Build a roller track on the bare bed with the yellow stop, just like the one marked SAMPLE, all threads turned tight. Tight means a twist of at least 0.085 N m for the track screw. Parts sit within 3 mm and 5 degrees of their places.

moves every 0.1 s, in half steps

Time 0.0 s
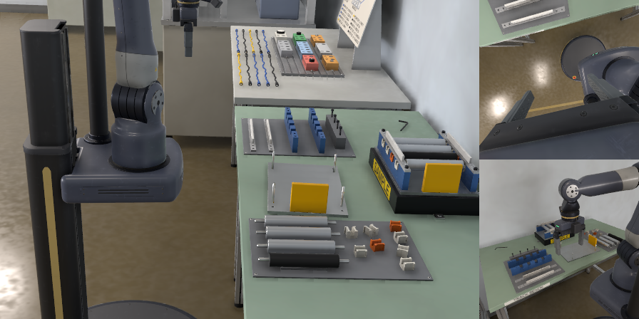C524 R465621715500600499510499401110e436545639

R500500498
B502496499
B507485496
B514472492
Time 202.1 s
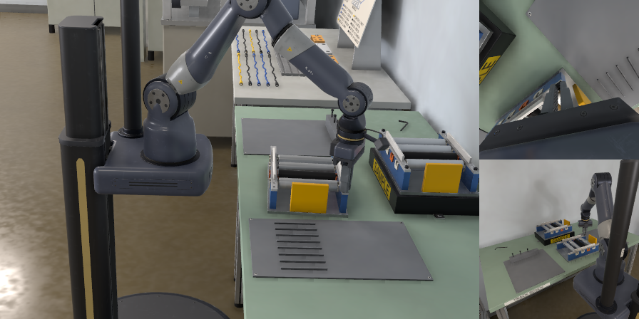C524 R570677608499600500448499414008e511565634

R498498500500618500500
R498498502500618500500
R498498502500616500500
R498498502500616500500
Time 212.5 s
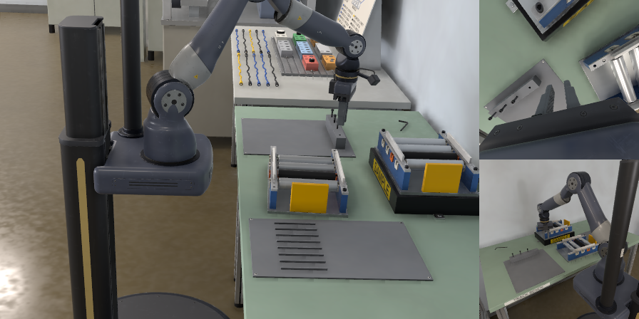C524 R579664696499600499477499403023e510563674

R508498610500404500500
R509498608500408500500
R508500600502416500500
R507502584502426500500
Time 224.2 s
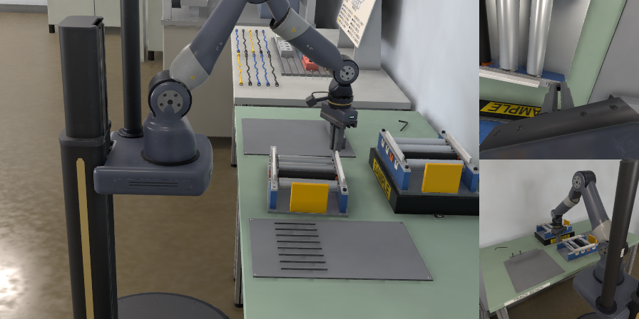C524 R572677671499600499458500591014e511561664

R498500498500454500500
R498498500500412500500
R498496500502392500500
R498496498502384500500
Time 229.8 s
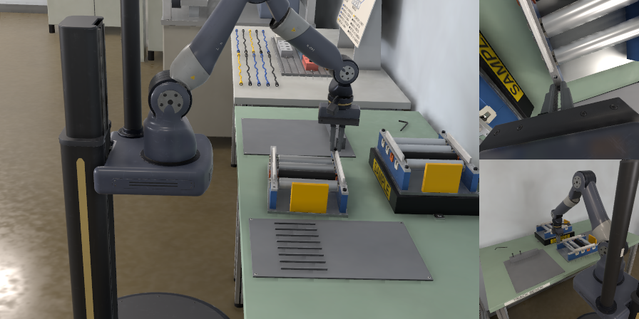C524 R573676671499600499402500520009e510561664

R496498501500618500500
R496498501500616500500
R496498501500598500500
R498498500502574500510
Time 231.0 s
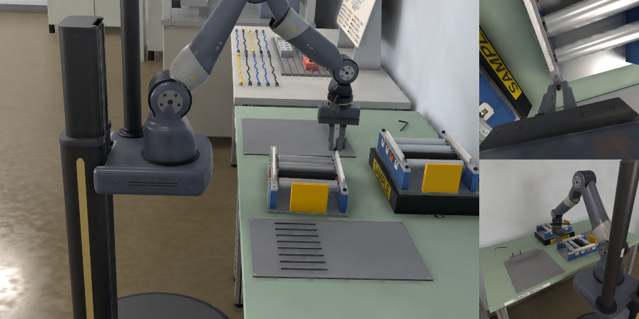C524 R572676671499600499400499494016e510561664

R498498498500382500500
R498498500500382500500
R500498500500384500500
R500500500500382500500
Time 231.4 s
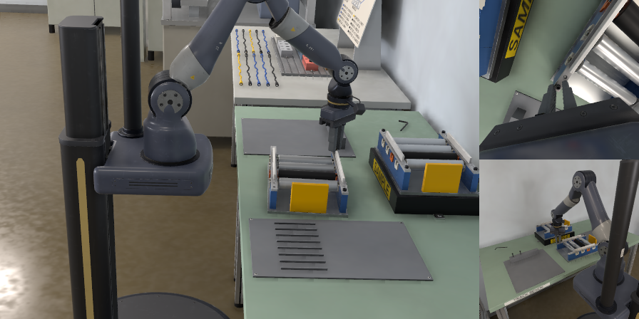C524 R572676671500600499441499419016e510561664

R498500498500382500500
R498498498500382500500
R498498498500384500500
R500498498500384500500
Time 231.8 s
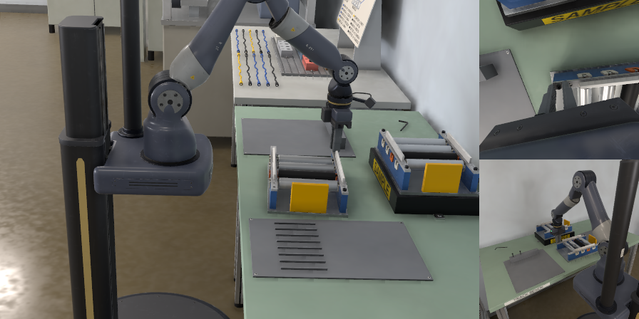C524 R572676671500600500524500403016e510561664

R500498498500382500500
R498498500500382500500
R498500500500382500500
R498500498500382500500
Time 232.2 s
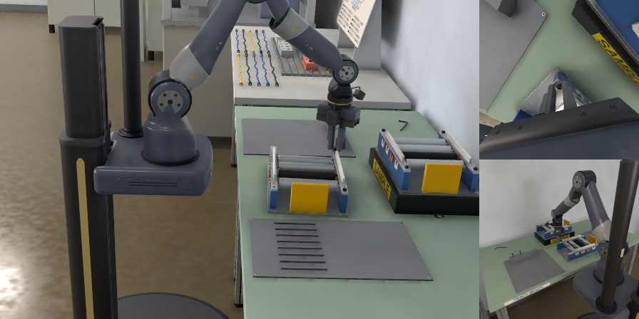C524 R572676671499600500590501457016e510561664

R498498498500384500500
R498498498500384500500
R500498500500382500500
R500500498500382500500
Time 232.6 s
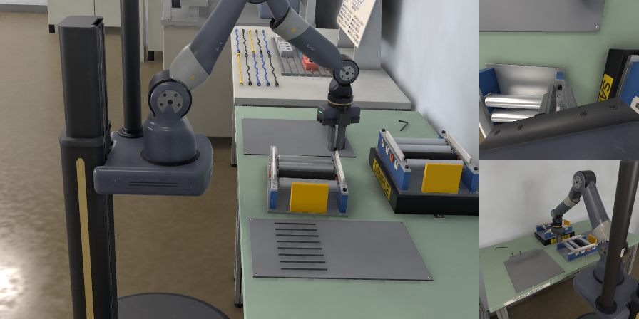C524 R572676671499600500591501542016e510561664

R498500498500382498500
R498498498500386498500
R498498500500400500500
R498498500500420500485
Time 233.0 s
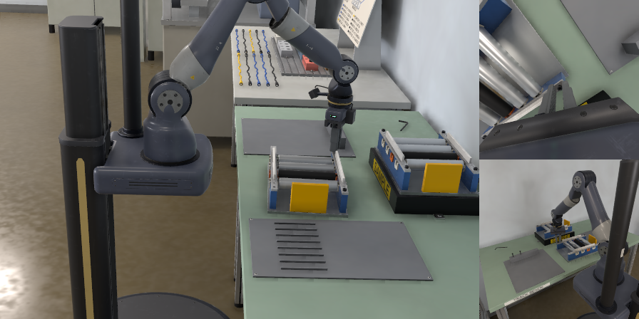C524 R572676671499600499531501595016e510561664

R498500498500454500500
hold
hold
R500500498500500500500
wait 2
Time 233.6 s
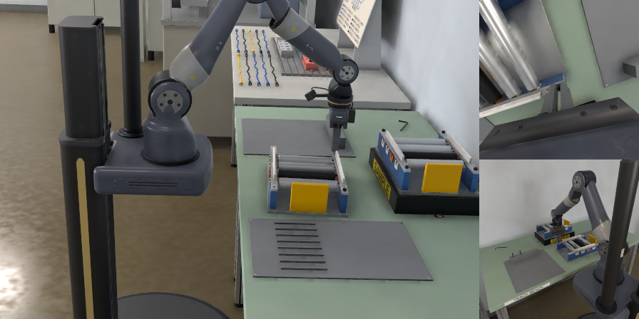C524 R572676671499600499510501599009e510561664

R500500498500532500500
R500500498500566500500
R500500498500594500500
R500500498500608500500
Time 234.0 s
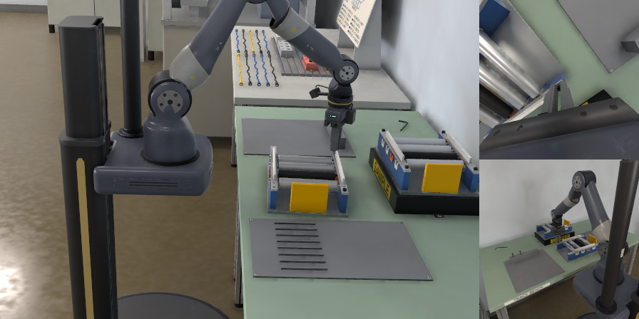C524 R572676671499600500550501587009e510561664

R498500498500618500500
R497500496500620500500
R497500496500618500500
R497500496500618500500
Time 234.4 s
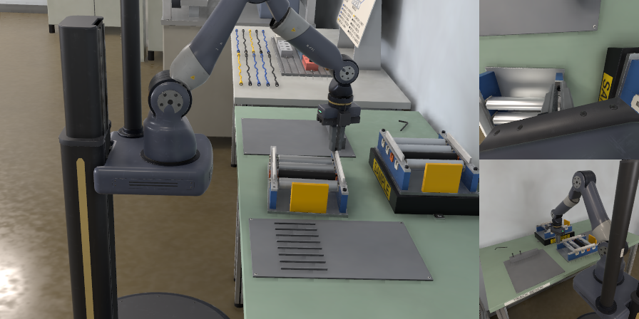C524 R573676672499600500599501517009e510561664

R497500494500618500500
R495500495500618500500
R495500495500620502500
R493500495500620502500
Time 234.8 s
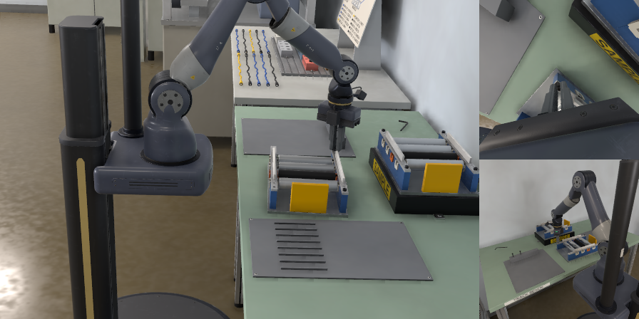C524 R573676672500600500576500435009e510561664

R493500495498618502500
R493500497498618502500
R493500497500618502500
R491500497500618502500
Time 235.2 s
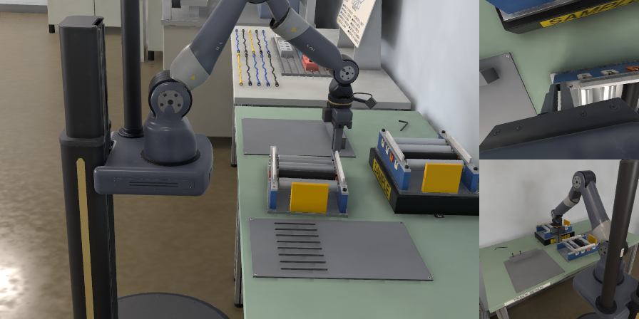C524 R573676671500600499499499400009e510561664

R491500497500618502500
R492500499500618502500
R492500499502618502500
R494500499502618502500
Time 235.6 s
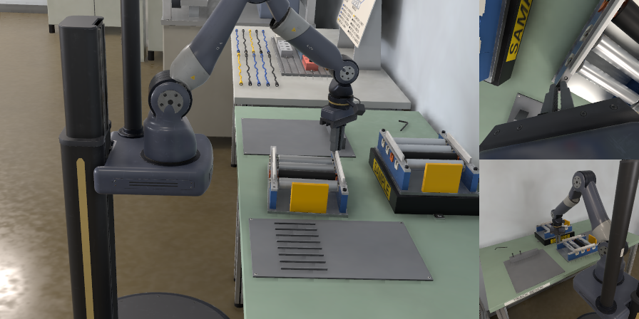C524 R573676671500600499422499437009e510561664

R494500501500618502500
R494500501500620502500
R494500501500620502500
R494500501500618500500
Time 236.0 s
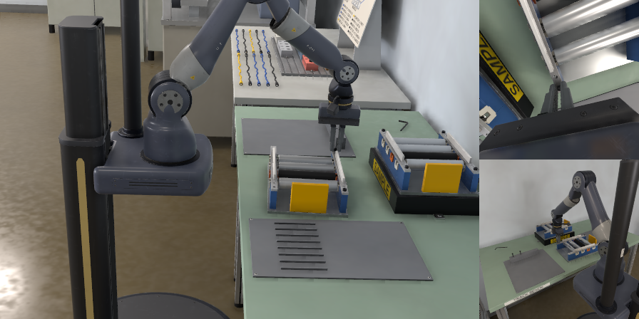C524 R573676671499600499402499519009e510561664

R496500501500618500500
R496500501502616500500
R496500501502602500500
R498500500500576500510
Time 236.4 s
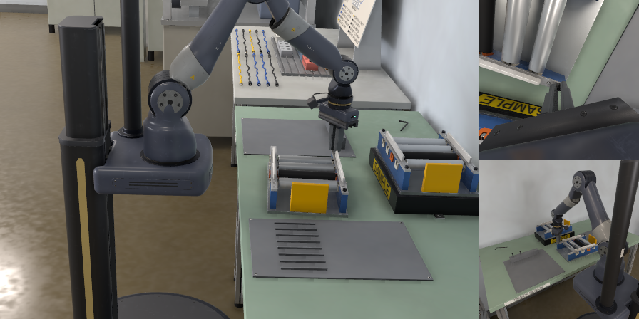C524 R572676671499600500448500585009e510561664

R498500500500514502507
R498498500500452500500
R498498498500412500500
R498498498500392500500
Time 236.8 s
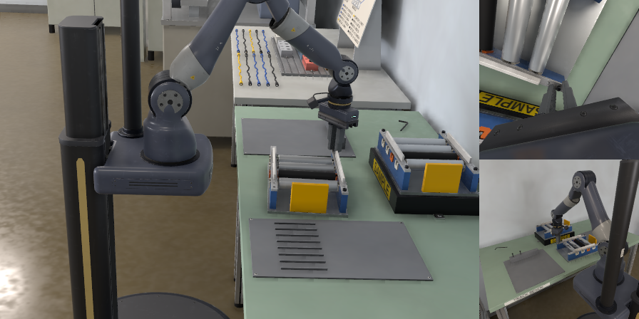C524 R572676671499600499431500572016e510561664

R500498498500384500500
R500498500500382500500
R500498500502382500500
R498498498502382500500
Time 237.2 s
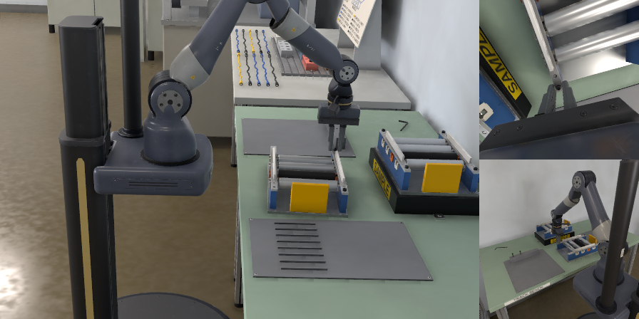C524 R572676671499600499400499493016e510561664

R498498498500382500500
R498498498500384500500
R500500500500384500500
R500500498500384500500
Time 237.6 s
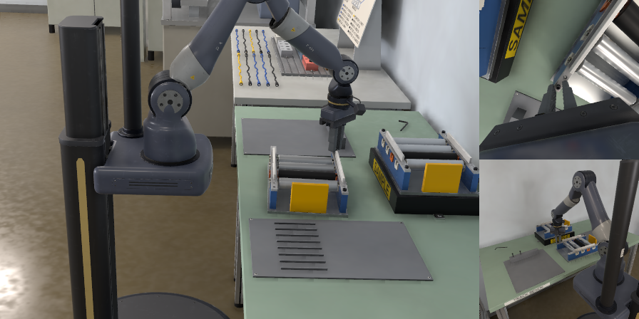C524 R572676671499600500441499419016e510561664

R498498500500382500500
R498498498500384500500
R498498498500382500500
R498500498500382500500
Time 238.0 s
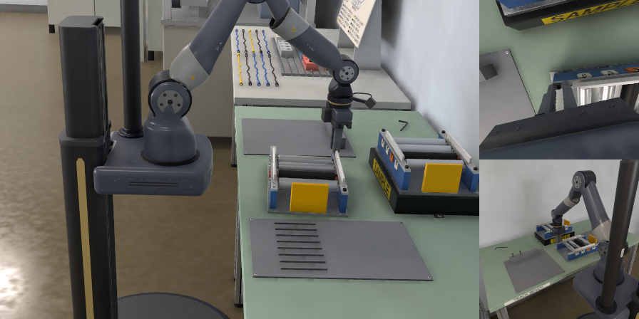C524 R572676671499600500525500403016e510561664

R498500500500382500500
R500498500500384500500
R500498498500382500500
R498500498500382500500
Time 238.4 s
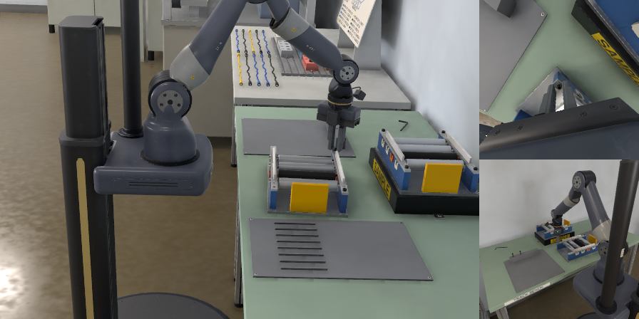C524 R572676671499600500590501457016e510561664

R498500498500382500500
R498498500502384500500
R498498500502382500500
R500498498500382498500
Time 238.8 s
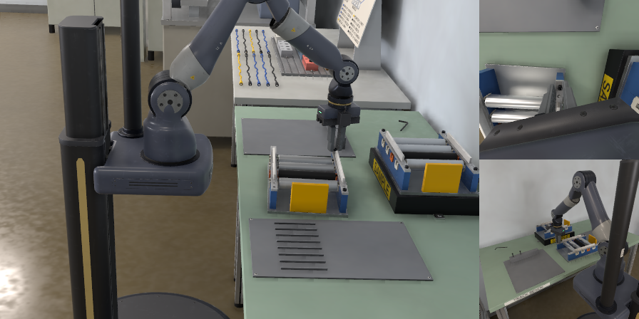C524 R572676671499600500591501542016e510561664

R500498498500382498500
R498498498500384500500
R498500498500400500500
R498500498500420500484
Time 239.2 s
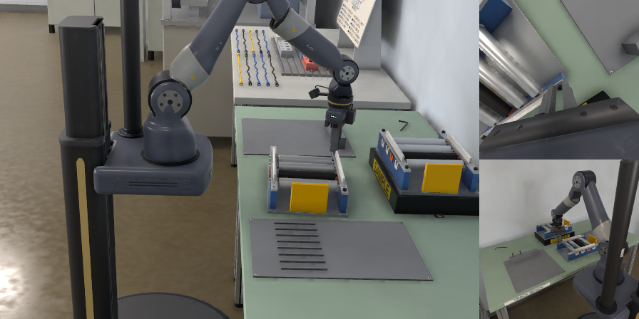C524 R572676671499600500530501595016e510561664

R498498500500456500500
R498498498500484500500
hold
hold
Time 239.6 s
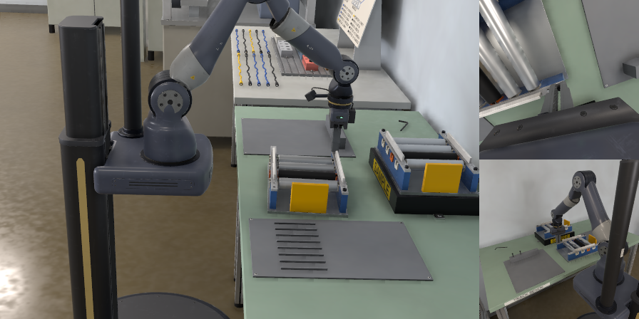C524 R572676671499600500510500600008e510561664

hold
R498498498500534500500
R498498498500568500500
R498498498500592500500
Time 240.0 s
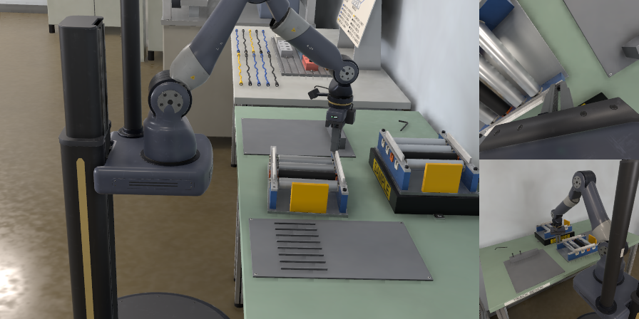C524 R572676671499600500542501591008e510561664

R498498498500608500500
R497498496500616500500
R497498496500618500500
R497498496500616500500
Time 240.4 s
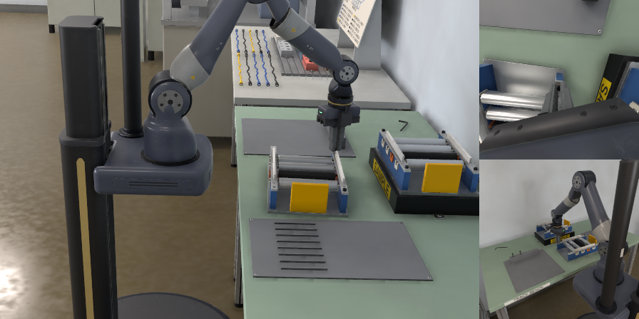C524 R572676672499600500596501528008e510561664

R497498496500618500500
R495498497500620500500
R495498497500618502500
R495498497500618502500
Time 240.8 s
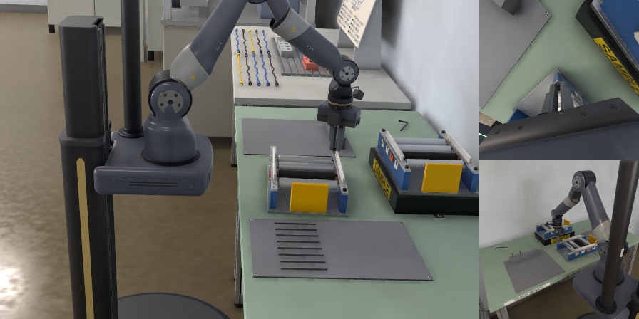C524 R573676672500600500583500444008e510561664

R495498495500618502500
R493498497500618502500
R493498497500616502500
R493498497500618502500
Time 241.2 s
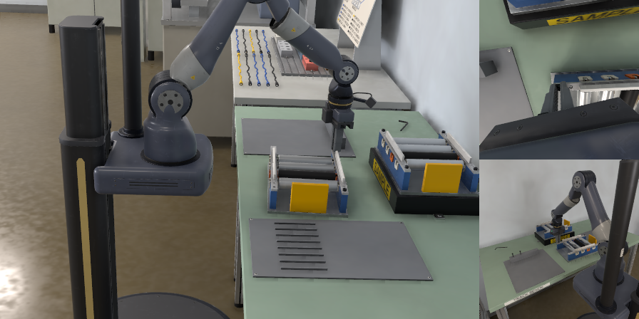C524 R573677671500600500510500401008e510561664

R493498497500618502500
R493498497500618502500
R492498499500618502500
R492498499500618502500
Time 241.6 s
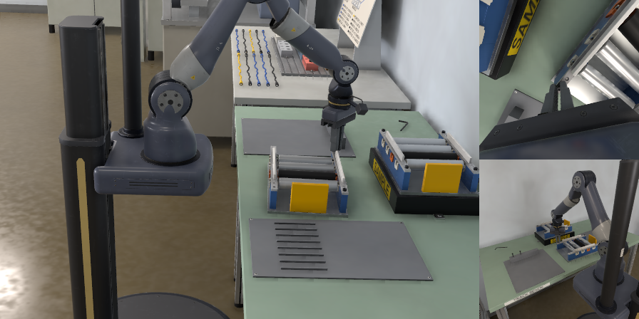C524 R573677671500600499430499429008e510561664

R494498499502618502500
R494498501502618502500
R494500501500620502500
R496500501500618502500
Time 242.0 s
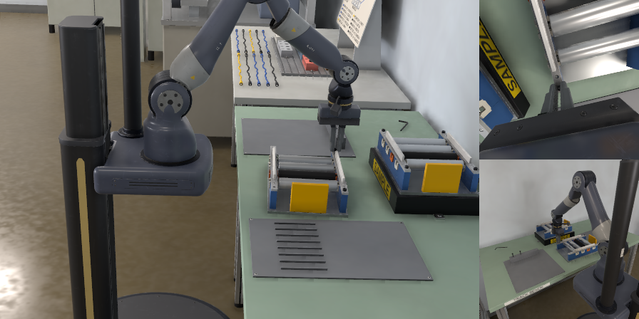C524 R572677671499600499400499509008e510561664

R496500501500616500500
R496500501500616500500
R498500500500614500500
R498500500502600500500
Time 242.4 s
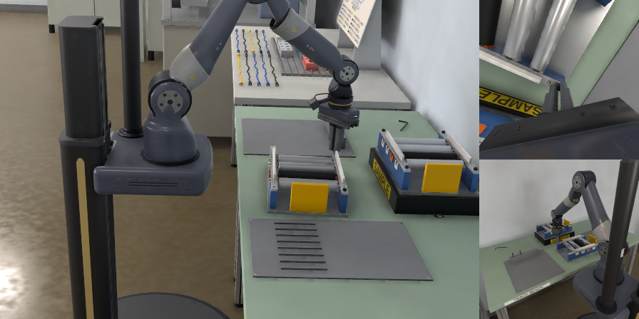C524 R572677671499600499441500581008e511561664

R498498500502576500510
R498498500500516500507
R498498500500454500500
R500498498500412500500
